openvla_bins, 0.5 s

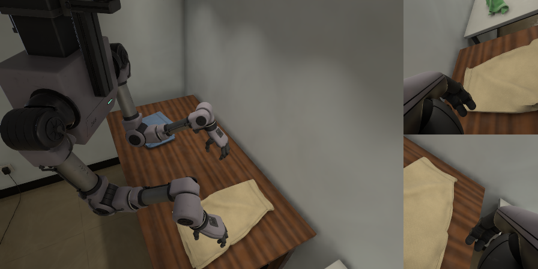R 18 352 817, -18 78 60, 95 -3 32, 57, tips 15 11 125, 24 83 126, 5 83 126, -14 83 122, -36 84 109. L 62 92 1132, -16 71 68, -87 -43 25, 57, tips 15 -11 124, 24 -83 125, 5 -83 125, -14 -83 122, -36 -84 109. Base. Camera 1015, 4 -77 -64

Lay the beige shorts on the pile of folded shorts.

128 128 128 128 128 128 151 128 128 128 128 128 128 128 128 128 128 128 128 128 128 128 128 128 128 128 128 128 151 128 128 128 128 128 128 128 128 128 128 128 128 128 128 128 125 10 178
